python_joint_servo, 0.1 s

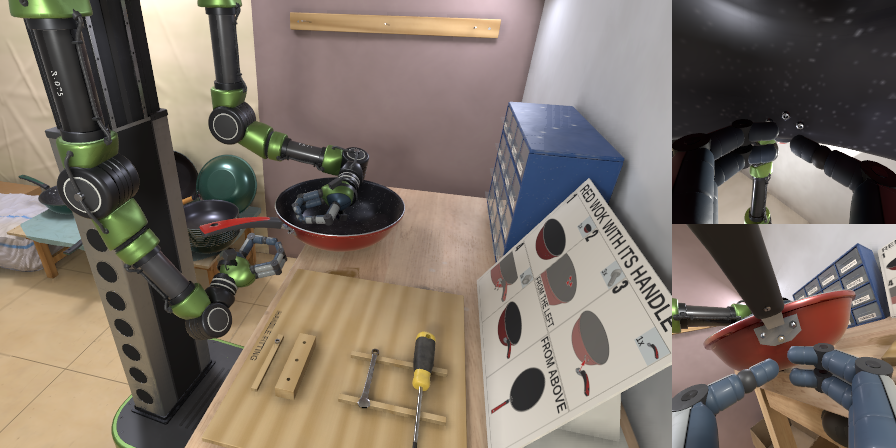R joints -11 -8 44 109 -107 -55, 298 10 912, 57 75 34, 82 -52 -24, 8, tips 0 -13 129, 12 12 131, -12 12 130. L joints 9 -8 89 -104 90 -21, 330 54 958, -54 -79 -30, 83 -56 -1, 10, tips 0 14 129, 12 -13 130, -12 -13 130. Torso joints 753. Base. Camera 699 -742 1439, -29 82 -49, 94 34 2
right.servo_j([-0.185, -0.147, 0.764, 1.898, -1.870, -0.961])
right.gripper.move(0.008)
right.move_thumb(0.000, -0.013, 0.129)
right.move_index(0.012, 0.012, 0.131)
right.move_middle(-0.012, 0.012, 0.130)
left.servo_j([0.156, -0.142, 1.547, -1.807, 1.567, -0.364])
left.gripper.move(0.010)
left.move_thumb(0.000, 0.014, 0.129)
left.move_index(0.012, -0.013, 0.130)
left.move_middle(-0.012, -0.013, 0.130)
torso.move(0.753)
base.move(0.000, 0.000, 0.000)

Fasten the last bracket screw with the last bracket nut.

right.move_thumb(0.000, -0.014, 0.129)
right.move_index(0.012, 0.013, 0.130)
right.move_middle(-0.012, 0.011, 0.130)
left.servo_j([0.158, -0.153, 1.580, -1.852, 1.547, -0.282])
left.move_index(0.012, -0.014, 0.130)
